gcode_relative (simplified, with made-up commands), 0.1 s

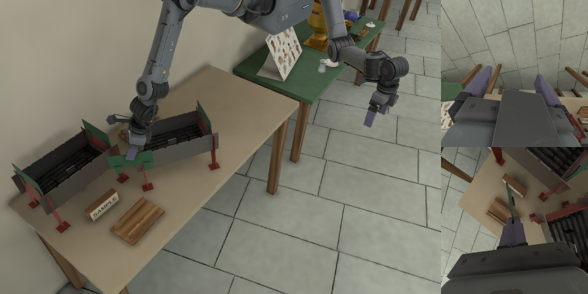R 28 -798 1045, -20 -31 -93, -84 54 0, 3. L 533 -46 1071, 0 0 -100, 0 -100 0, 94. Base. Camera 860 -1175 1937, -51 50 -71, 70 71 -1

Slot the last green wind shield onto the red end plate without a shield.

T1 G91 G1 X-8.2 Y4.3 Z0.9 A0.2 B0.3 C-4.2 S0.0
